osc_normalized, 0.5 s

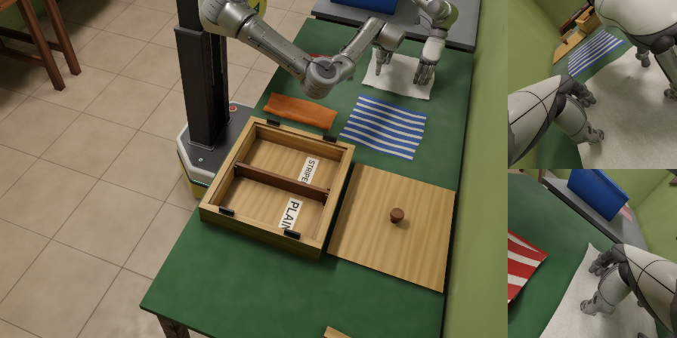R 600 111 16, 0 1 -100, -1 100 1, 61, tips 12 11 134, 25 88 135, 6 89 135, -12 88 132. L 756 111 16, 0 -1 -100, 0 100 -1, 57, tips 13 -15 134, 25 -87 135, 6 -89 135, -11 -88 131. Base. Camera 640 -1365 1064, -22 59 -77, 93 37 1

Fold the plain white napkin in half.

[0.000, 0.000, 0.000, 0.000, 0.000, 0.000, 0.13, 0.004, 0.026, 0.000, 0.000, -0.044, 0.000, 0.000, -0.039, 0.001, 0.000, -0.050, 0.000, 0.003, -0.003, 0.005, 0.000, 0.000, 0.000, 0.18, 0.005, -0.030, 0.000, 0.000, 0.042, 0.000, -0.001, 0.033, 0.000, 0.000, 0.050, 0.000, 0.000, 0.000, 0.000]
